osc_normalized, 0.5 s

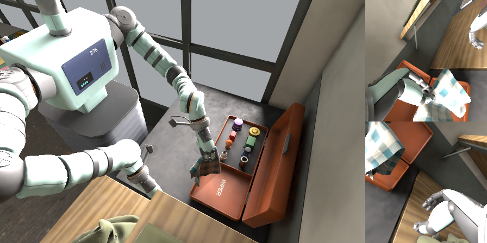R 473 -213 856, 0 0 -100, 94 -35 0, 36, tips 13 15 104, 18 64 105, 3 64 105. L 567 -35 920, 8 -5 -100, -83 55 -9, 2, tips 13 -30 105, 18 -45 106, 3 -45 105. Base. Camera 673 -361 1527, -32 55 -77, 88 47 -3

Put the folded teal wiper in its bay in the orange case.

[0.000, 0.000, 0.000, 0.000, 0.000, 0.000, 0.09, 0.000, 0.000, 0.000, 0.000, 0.000, 0.000, 0.000, 0.000, 0.000, 0.514, -0.023, -0.026, -0.078, -0.188, 0.505, 1.00, 0.000, 0.000, 0.000, 0.000, 0.000, 0.000, 0.000, 0.000, 0.000, 0.000, 0.000, 0.000]
